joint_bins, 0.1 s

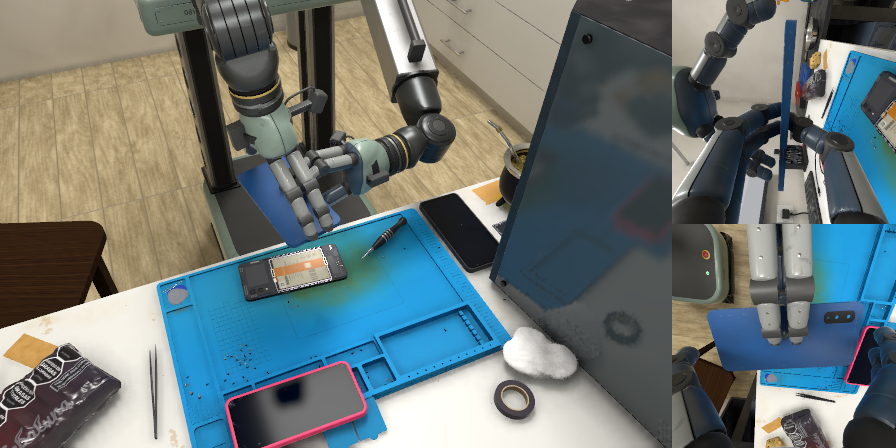R joints 5 93 238 8 -95 -14, 700 -196 169, -2 13 -99, 99 17 1, 126, tips 0 -97 130, 12 96 133, -12 96 132. L joints -10 71 234 98 -71 -111, 700 -181 159, 17 -99 1, 0 -1 -100, 0, tips 0 7 144, 12 -7 146, -12 -6 146. Torso joints 624. Camera 1240 -338 660, -65 26 -71, 38 93 0

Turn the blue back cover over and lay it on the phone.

129 127 128 131 128 127 255 128 128 128 128 128 128 128 128 128 128 128 128 128 128 128 0 128 128 128 128 128 128 128 128 128 128
